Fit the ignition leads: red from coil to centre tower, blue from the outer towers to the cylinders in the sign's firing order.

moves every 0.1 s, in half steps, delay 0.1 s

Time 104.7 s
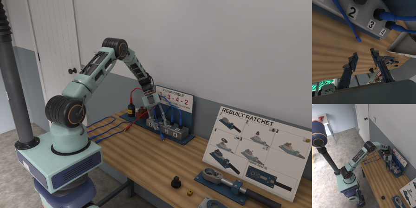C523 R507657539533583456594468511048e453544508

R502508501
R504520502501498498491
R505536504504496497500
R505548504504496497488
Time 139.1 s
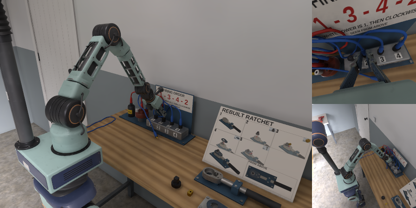C523 R511653569541576550578499437014e447528497

R496498500
R495498497
R495500496500498500500
R498500495
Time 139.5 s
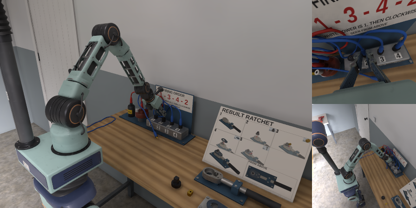C523 R511652569541576550578499437014e447528497

R503500495
R505500498
R506500501
R507500503
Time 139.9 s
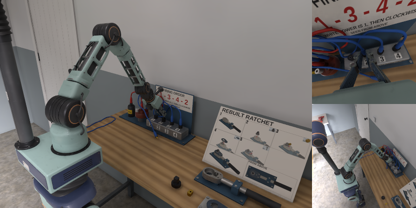C523 R511652569540576551579499438014e448528497

R505502504
R502502505
R498502504
R496502503
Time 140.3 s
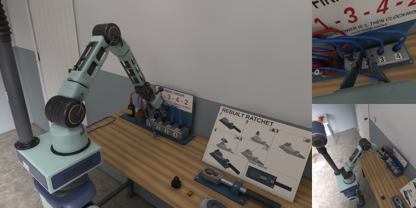C523 R511652569541576550578499438014e448528497

R497504501
R501508498
R501510498
R501512498
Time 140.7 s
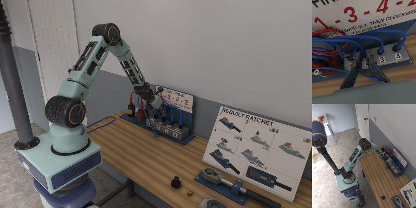C523 R511653569541576551578499438014e447528497

R500512500
hold
hold
R500516500
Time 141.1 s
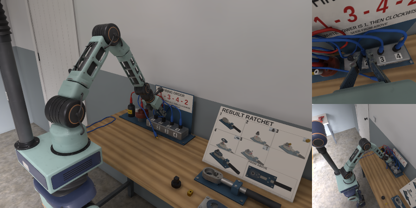C523 R511653569541575551578499438014e447529498

R500520500
R500524500
R498530499
R498538499
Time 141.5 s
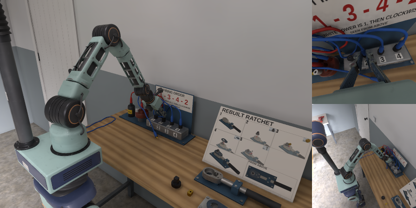C523 R511654569542574552578499438014e447529498

R498546499
R498552499
R498558499
R498560499489500508500
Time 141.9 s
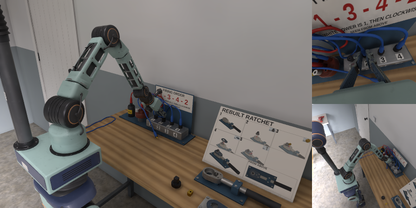C523 R511654569544572554578499438014e447531500

hold
hold
hold
R500530500
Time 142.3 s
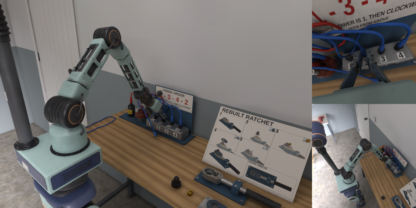C523 R511657569543573553578499438014e448532501

R500524500
R500514500
R499504502
R499498502
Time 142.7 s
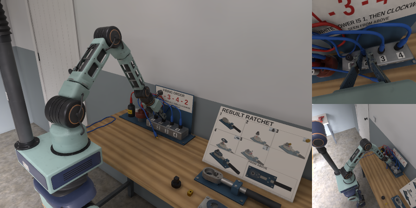C523 R511657569542575552578499438014e448532500

R501494503
hold
hold
R499498502503500499510
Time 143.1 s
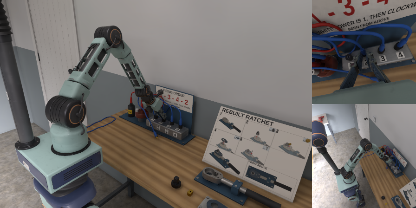C523 R511657569541576550578499438014e448531499

R499500502
R500502500500500500500
hold
hold
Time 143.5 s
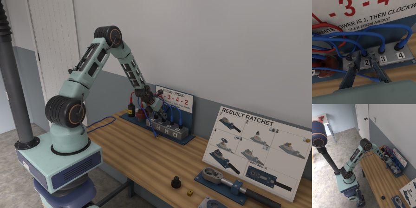C523 R511657569541576551578499438024e448531499

hold
R497496496
R494488493
R491476487
R486468482
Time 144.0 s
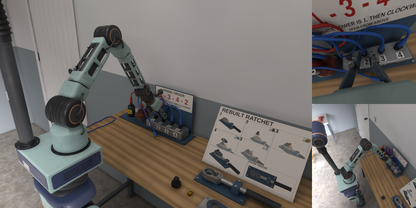C523 R511656569541576551578499438024e448530498

R484462482
R484456482500500500503
R487444485
R489432486500500500505
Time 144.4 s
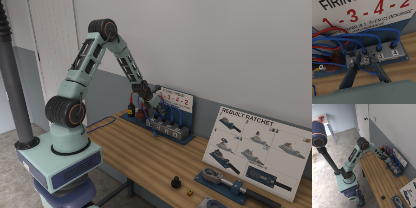C523 R508647565541576551578499438024e444523492

R491428487
R493428488
R493446492
R497464496
